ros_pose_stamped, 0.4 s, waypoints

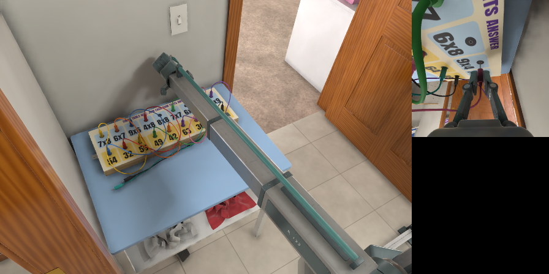R 604 -762 82, -50 -27 -82, 47 -88 0, 12. Base. Camera 378 222 1030, 11 -62 -78, -98 -20 2
pose: {position: {x: 0.6045, y: -0.7620, z: 0.0824}, orientation: {x: 0.925, y: 0.234, z: -0.290, w: 0.071}}
gripper: {position: 0.0116}
base: {forward: 0.0000, left: 0.0000, turn_left: 0.000}

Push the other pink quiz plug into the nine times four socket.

pose: {position: {x: 0.6045, y: -0.7620, z: 0.0664}, orientation: {x: 0.926, y: 0.234, z: -0.287, w: 0.072}}
gripper: {position: 0.0000}
base: {forward: 0.0001, left: 0.0000, turn_left: 0.000}
